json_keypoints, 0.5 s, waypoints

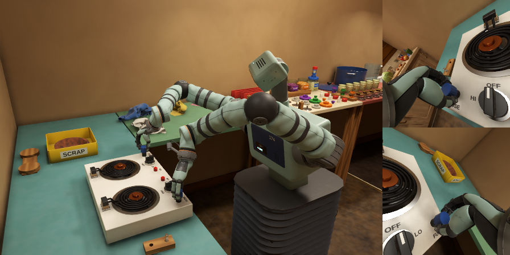R 532 -339 101, 1 0 -100, 43 -90 0, 27, tips 13 19 104, 20 58 105, 6 59 105. L 532 33 93, 1 -1 -100, -65 -76 0, 25, tips 13 -20 105, 20 -58 106, 5 -59 106. Base. Camera 872 780 663, -42 -82 -37, -89 45 1
{"right": {"points": [531.0, -339.4, 220.7, 521.9, -317.5, 100.7, 542.0, -360.2, 100.7], "thumb": [13.0, 18.8, 104.2], "index": [19.8, 58.4, 105.2], "middle": [5.6, 58.7, 104.8]}, "left": {"points": [531.4, 33.7, 212.6, 517.4, 15.5, 92.7, 547.0, 49.9, 92.6], "thumb": [12.9, -20.2, 104.7], "index": [19.7, -57.8, 105.6], "middle": [4.9, -58.6, 105.5]}, "base": [0.0, 0.0, 0.000]}

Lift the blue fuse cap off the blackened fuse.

{"right": {"points": [531.6, -338.1, 221.4, 526.6, -326.7, 101.4, 536.7, -350.2, 101.4], "thumb": [14.5, 41.7, 96.9], "index": [18.7, 46.7, 101.9], "middle": [5.0, 48.2, 100.9]}, "left": {"points": [531.5, 32.2, 213.4, 524.1, 22.1, 93.4, 539.7, 41.9, 93.4], "thumb": [14.7, -45.1, 96.4], "index": [18.0, -42.6, 101.9], "middle": [4.9, -44.7, 100.9]}, "base": [0.0, -0.1, 0.000]}
